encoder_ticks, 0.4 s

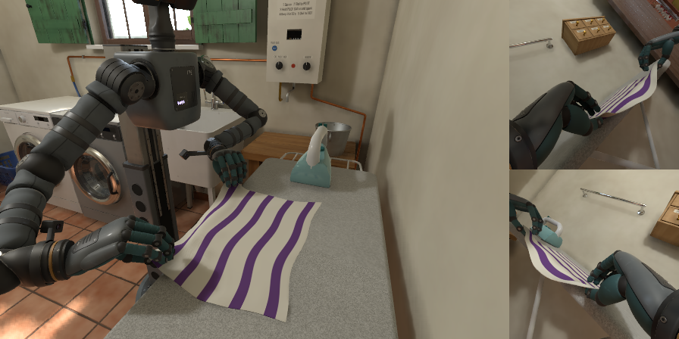R joints 155 134 -141 69 -38 82 81, 333 -419 906, 61 51 -61, 47 39 79, 10, tips 15 32 125, 21 56 126, 4 58 125, -12 59 122, -28 60 109. L joints 51 20 -112 118 -54 -64 100, 330 -147 906, 56 -57 -60, -42 43 -80, 9, tips 15 -33 125, 21 -57 126, 4 -58 125, -12 -58 122, -28 -59 109. Torso joints 722. Camera 607 -688 1230, -32 85 -42, 93 36 1
3808,3572,446,2837,1614,2980,2975,10,15,32,125,21,56,126,4,58,125,-12,59,122,-28,60,109,2630,2279,775,3394,1429,1315,3186,9,15,-33,125,21,-57,126,4,-58,125,-12,-58,122,-28,-59,109,722

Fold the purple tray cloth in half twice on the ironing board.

3812,3571,442,2820,1615,2990,2965,0,15,41,125,21,47,125,4,50,126,-12,51,122,-28,52,109,2622,2283,770,3391,1415,1315,3192,0,15,-43,125,21,-48,125,4,-50,125,-12,-50,122,-28,-51,109,722
